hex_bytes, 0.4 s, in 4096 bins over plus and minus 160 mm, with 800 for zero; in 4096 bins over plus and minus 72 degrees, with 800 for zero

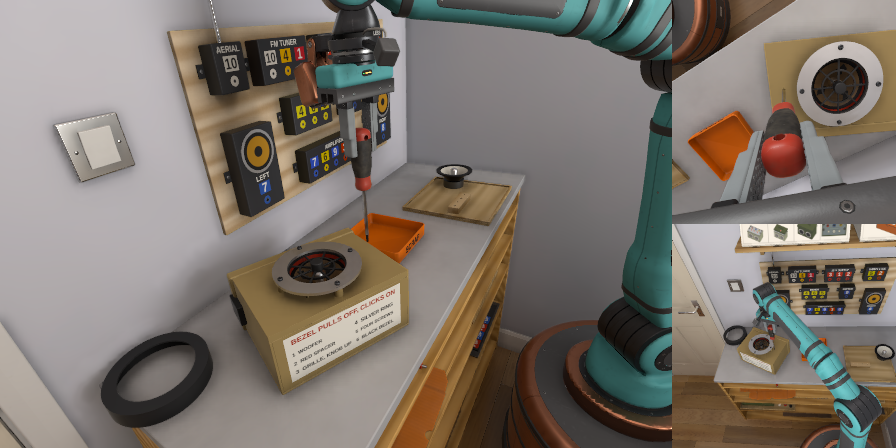R 23 153 553, 0 100 0, -78 -1 -63, 30. Camera 1301, -5 46 89, 99 10 0

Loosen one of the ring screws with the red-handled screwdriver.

83E8E27F880E7F6CD6CF2
